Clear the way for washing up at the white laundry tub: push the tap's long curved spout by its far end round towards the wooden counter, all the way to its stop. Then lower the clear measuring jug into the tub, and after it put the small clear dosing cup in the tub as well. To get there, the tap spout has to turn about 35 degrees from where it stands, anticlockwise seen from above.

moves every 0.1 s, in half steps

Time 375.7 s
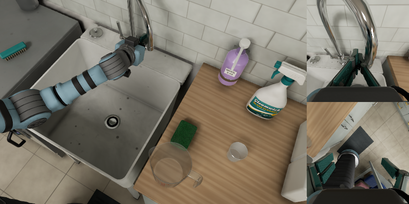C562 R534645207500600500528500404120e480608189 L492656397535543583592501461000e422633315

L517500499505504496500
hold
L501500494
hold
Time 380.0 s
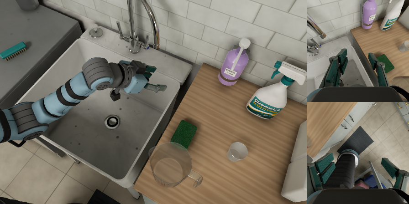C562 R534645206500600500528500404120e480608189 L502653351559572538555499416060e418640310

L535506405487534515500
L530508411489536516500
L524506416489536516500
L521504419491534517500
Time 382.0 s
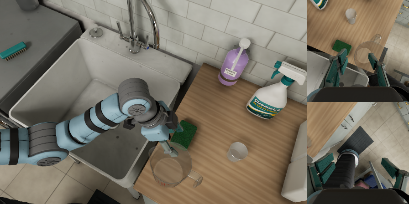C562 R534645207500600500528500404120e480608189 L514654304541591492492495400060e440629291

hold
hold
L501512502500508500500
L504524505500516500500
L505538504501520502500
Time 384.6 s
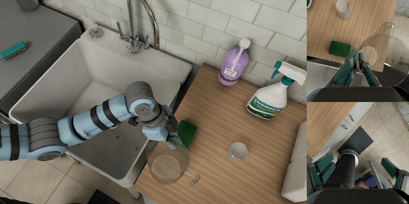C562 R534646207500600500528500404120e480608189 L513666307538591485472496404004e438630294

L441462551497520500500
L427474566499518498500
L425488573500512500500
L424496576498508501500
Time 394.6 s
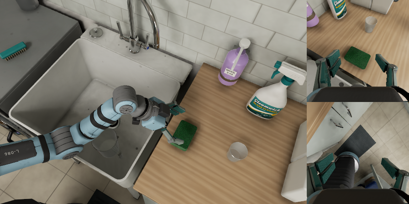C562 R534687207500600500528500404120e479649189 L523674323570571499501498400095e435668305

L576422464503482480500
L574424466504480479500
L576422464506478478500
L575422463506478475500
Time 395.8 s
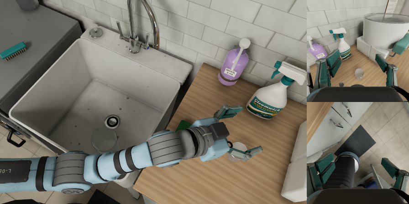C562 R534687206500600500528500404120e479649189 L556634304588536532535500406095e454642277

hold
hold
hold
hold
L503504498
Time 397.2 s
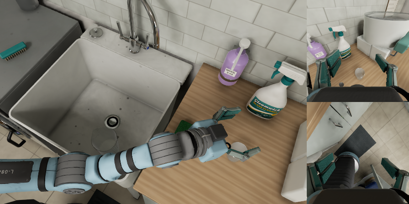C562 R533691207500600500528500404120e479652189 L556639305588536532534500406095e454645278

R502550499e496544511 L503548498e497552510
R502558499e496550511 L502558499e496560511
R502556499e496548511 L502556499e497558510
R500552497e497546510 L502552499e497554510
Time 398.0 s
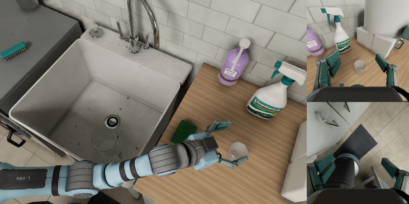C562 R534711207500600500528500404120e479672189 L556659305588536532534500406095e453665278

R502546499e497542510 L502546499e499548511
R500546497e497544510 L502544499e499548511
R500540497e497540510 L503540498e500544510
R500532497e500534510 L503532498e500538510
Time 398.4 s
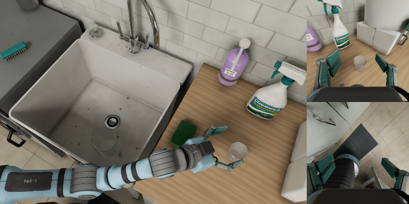C562 R534720206500600500528500404120e479681189 L557668305588536532534500406095e453674278

R502518499 L503516498
L500506497
hold
hold
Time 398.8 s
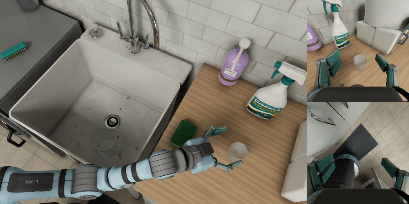C562 R534721207500600500528500404120e479683189 L556669305588536532534500406095e454676278

hold
L504506499
L507514500500508497500
L513524500502516496500
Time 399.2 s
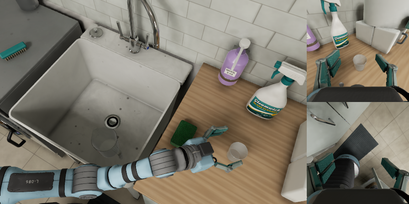C562 R534721206500600500528500404120e479683189 L557671305589535529531500405095e453677278

L520542503502520496500
L525552503501518494500
L527558502502514496500
L526556501500510497500
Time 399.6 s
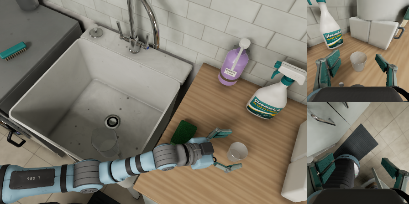C562 R534721207500600500528500404120e479683189 L562681306593532519520500402095e452679283

L523548500
L518538501500502500500
L514526499
L509518498
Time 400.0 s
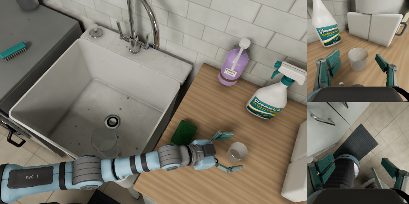C562 R534721206500600500528500404120e479683189 L565688306594531517518500402095e453674284

L503510498
L503506498
hold
L503502498500500500460
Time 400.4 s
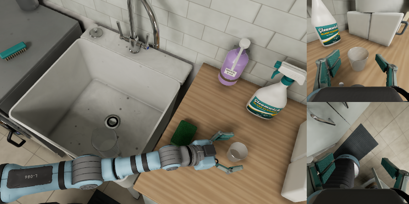C562 R534721207500600500528500404120e479683189 L566688307593531517518500402095e453672284

L502502496500500500460
L502502496500500500460
L502502496500500500469
hold
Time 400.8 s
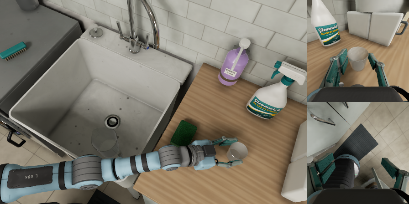C562 R534721207500600500528500404120e479683189 L566688306594531517518500402058e453673284

L502502499
hold
L503502498501500502493
L503502498501500502504
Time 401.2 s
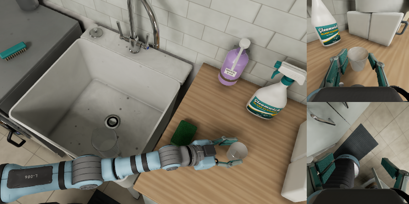C562 R534721207500600500528500404120e479683189 L566688306593531517518500402058e453673284

L503502498500500500500
hold
hold
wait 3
L502502496
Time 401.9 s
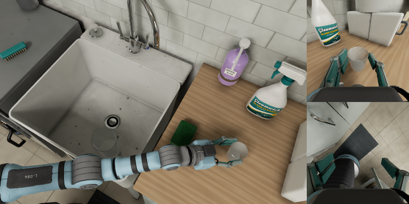C562 R534721207500600500528500404120e479683189 L566688307593531517518500402058e453672284

hold
L502502496
hold
hold
hold
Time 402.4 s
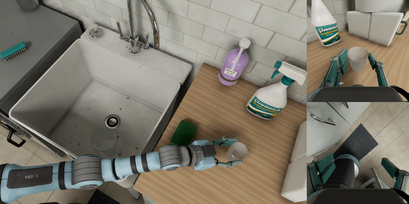C562 R534721207500600500528500404120e479683189 L566688306593531517518500402058e453673284

R500498497 L503496498
R500488497e497486510 L503486498e499490508
R502476499e497472510 L500476497e497480510
R500466500e497460510 L500468497e496470508
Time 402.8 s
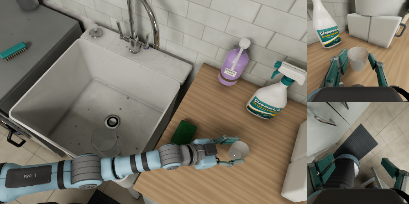C562 R534717206500600500528500404120e480681189 L566684306593531517518500402058e453670284

R500460500e497456510 L500460497e499460508
R500454497e499452511 L502454496e499458508
R500448497e500448510 L503446498e499456508
R500454497e499452511 L503452498e499458508
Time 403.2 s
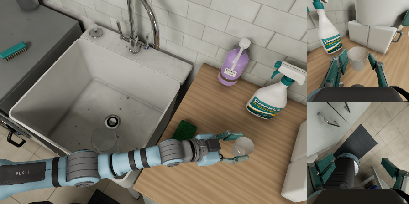C562 R534706207500600500528500404120e480671189 L566673306593531517518500402058e453661284

R500458497e499454511 L503456498e497458510
R502460499e497454510 L503460498e497460510
R502462499e499456511 L503462498e497462510
R499466498e497462510 L503466498e497466510
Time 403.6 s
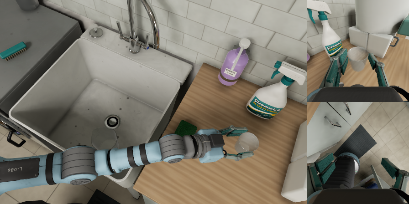C562 R534697207500600500528500404120e480661189 L566664306593531517518500402058e453652284

R500462497e496458511 L503462498e497464510
R500460497e499454511 L502458496e497462510
R500458497e499454511 L502458496e497460510
R502458499e497454512 L503458498e497458510
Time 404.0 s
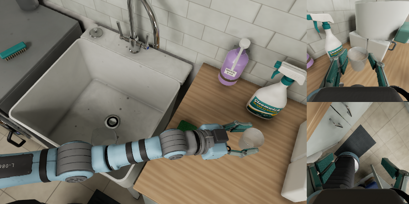C562 R534688207500600500528500404120e480652189 L566655306593531517518500402058e453643284

R502462499e499458511 L503462498e497464510
R500466497e496462511 L503466498e497468510
R500460497e496456511 L503460498e497462510
R500458497e497454512 L503456498e497458510
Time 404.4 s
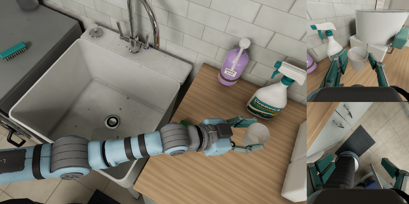C562 R534679207500600500528500404120e480643189 L566646306593531517518500402058e453634284

R502458499e497454512 L502456496e497458510
R500462497e497456512 L502460496e497462510
R500460497e497456512 L503460498e497460510
R502458499e497454512 L503458498e497458510
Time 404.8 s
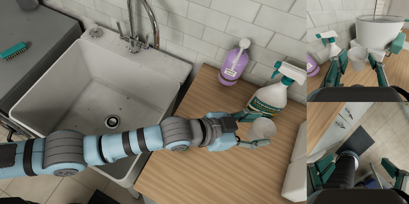C562 R534670206500600500528500404120e480634189 L566637306593531517518500402058e453624284

R502464499e497458512 L503462498e497462510
R500472497e496464511 L502472496e497468510
R500482497e496474511 L503482498e497476510
Re496486511 Le497488510
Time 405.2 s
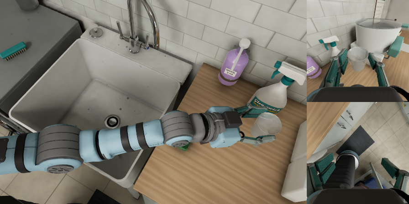C562 R533664207500600500528500404120e480626189 L565631306593531517518500402058e453617284

L503502498
hold
hold
hold
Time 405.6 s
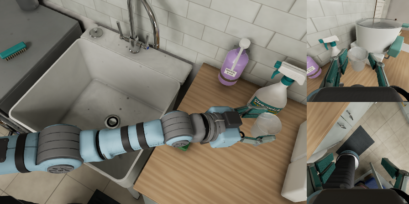C562 R534664207500600500528500404120e479627189 L566631306593531517518500402058e453616284

L498502497
L491506495500502500500
L484516495
L478524497500502500500
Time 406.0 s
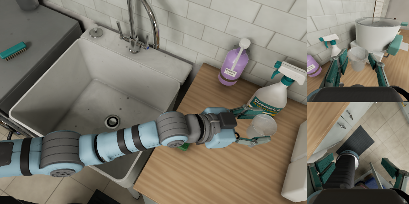C562 R534664207500600500528500404120e479626189 L562633306594532516517500401058e452624284

L469530499502502499500
L462534496502504499500
L455540497500504500500
L448546497500504500500
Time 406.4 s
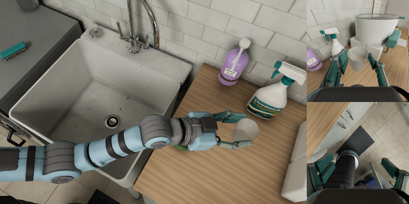C562 R534664207500600500528500404120e480626189 L553640306594531514515500401058e446640283

L442552497500504500500
L438556498500506500500
L435556497500506500500
L435558497500506500500
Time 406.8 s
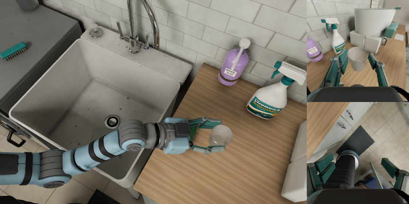C562 R534664207500600500528500404120e480626189 L539651306595531510511500401058e435656283

L435558497500506500500
L438558498500506500500
L438558498501506502500
L436560496501506502500
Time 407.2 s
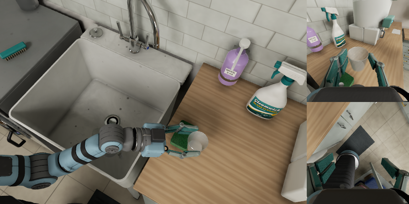C562 R534664207500600500528500404120e480626189 L525663306595531507507500400058e421668284

L436562496500506500500
L439562496
L443564498500504500500
L446566499500506500500
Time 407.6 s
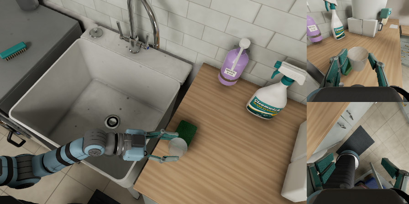C562 R533664207500600500528500404120e480626189 L512676305595531504504500400058e405675285

L455564497
R502502499 L465556497
L478546497500502503500
L488534497
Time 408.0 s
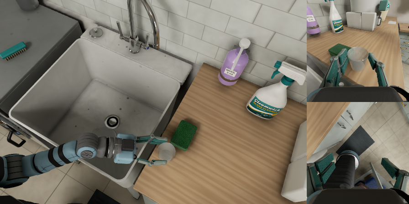C562 R533664207500600500528500404120e480626189 L506686305595531501502500400058e395678286

L494522499
L499508498500500500516
hold
hold
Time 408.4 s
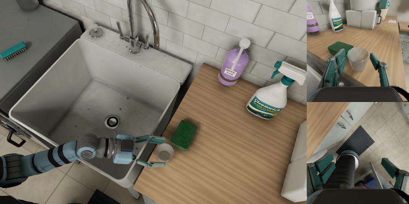C562 R534664207500600500528500404120e479626189 L505688306595531501501500400074e394678286

hold
L502502496500500503500
L505504496501500517500
L508504497500500530500
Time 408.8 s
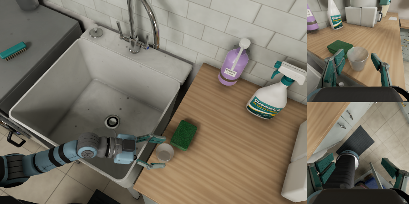C562 R533664207500600500528500404120e480626189 L505688305592538501501500400074e395678286

L509504498499498538500
L509506498500498540500
L507506500500498540500
L508506497499498541500
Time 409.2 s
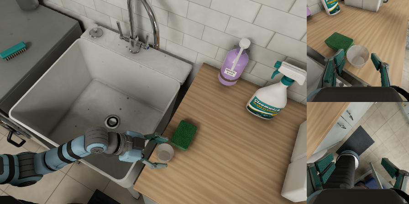C562 R534664207500600500528500404120e479626189 L507689306578562502503500400074e407674286

L508506497499498541500
L506504498499498541500
L506504498499498538500
L507506500499498538500
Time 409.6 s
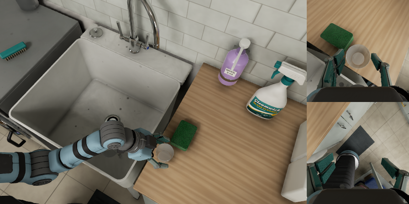C562 R534664207500600500528500404120e479626189 L508690306557582502504500400074e421667286

L508504497499498541500
L506504498499498541500
L506504498499498538500
L506502498498498537500
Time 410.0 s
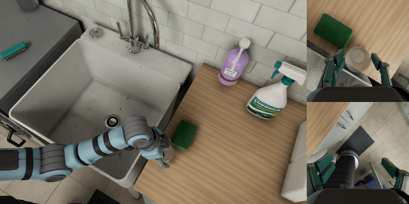C562 R534664207500600500528500404120e479626189 L509691306531595502506500400074e435655286

L506500498498500534500
L503502498499500528500
L503502498500498523500
L503502498501498517500
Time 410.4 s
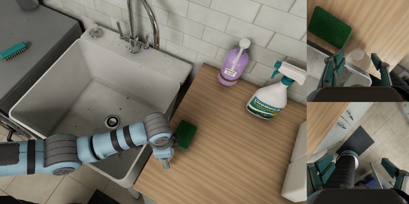C562 R534664207500600500528500404120e479626189 L510691306512599501506500400074e445640288

L500500497500500510500
hold
hold
L500504500500500500481
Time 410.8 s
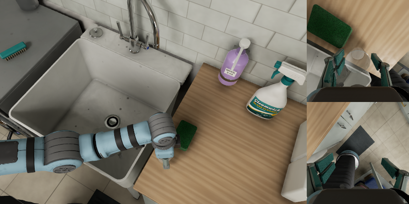C562 R534664207500600500528500404120e479626189 L510691306509600501506500400074e447635288

hold
L502502499
hold
L500502497500500500496
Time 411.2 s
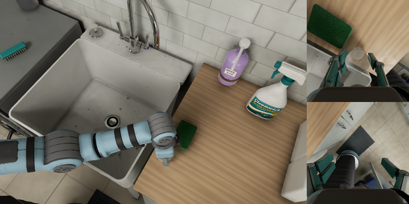C562 R534664207500600500528500404120e480626189 L510691306509600501506500400057e447635288

L500502497
hold
hold
L498476504
L492448516500500503500
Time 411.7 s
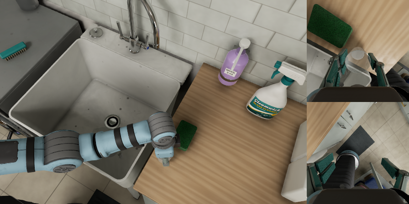C562 R534664207500600500528500404120e480626189 L510689306509600501506500400057e447636288

L481434537499500508500
L468434557499500511500
L453464574500492510500
L445500583502482509500
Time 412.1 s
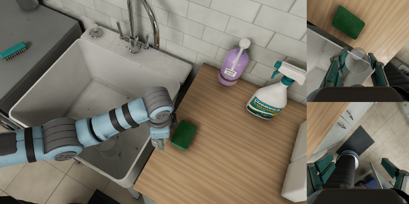C562 R534664206500600500528500404120e480626189 L504677317504600500508500400057e446632296

L439530585500474507500
L441546581500470503500
L440558573500468500500
L438562568503468500500
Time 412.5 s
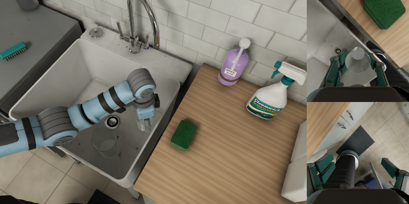C562 R534664207500600500528500404120e480626189 L491686335502600500529499404057e438639306

L435562560503472500500
L431560555502476499500
L425558550500480500500
L420560547501482502500
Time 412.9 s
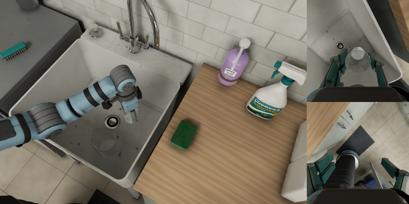C562 R534664207500600500528500404120e480626189 L476699348502600500546499411057e425649314

L418558541501486502500
L414556536500488500500
L413556531500490500500
L412554527501492502500
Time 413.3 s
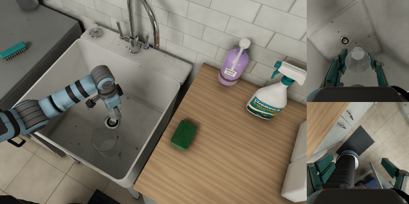C562 R534664207500600500528500404120e480626189 L458711356502600501554499416057e408656320

L409552527501494502500
L408552525500494500500
L407552523
L405554520500496503500
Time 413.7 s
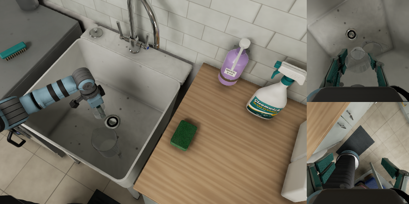C562 R534664207500600500528500404120e480626189 L439722362502600501558499418057e390658324

L405552520
L405552520
L411550518501502502500
L409552517501504502500
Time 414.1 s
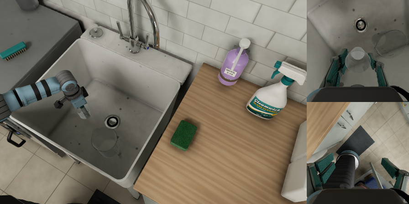C562 R533664207500600500528500404120e480626189 L420734367501600500558499419057e377656326

L417548513501510502500
L426544509501514502500
L438538502501516502500
L450532498501518502500
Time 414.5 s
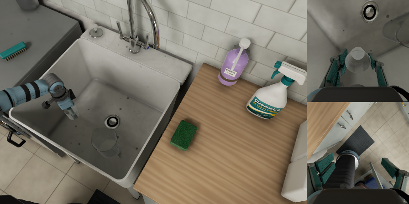C562 R533664207500600500528500404120e480626189 L404744370501600500551499414057e372656326

L464526495501518502500
L474520495501514502500
L487508493
L497500492501502502500
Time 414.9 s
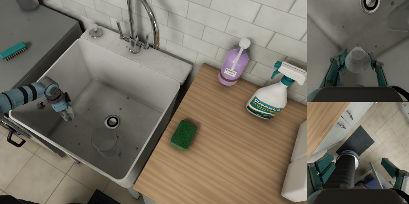C562 R534664207500600500528500404120e480626189 L398749371501600500542499409057e373657325

hold
hold
hold
hold
L500494493
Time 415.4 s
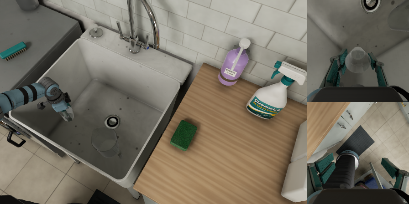C562 R534664207500600500528500404120e480626189 L398749371500600500542500409057e373657325

L498492494
hold
hold
hold
R500506497 L500500493
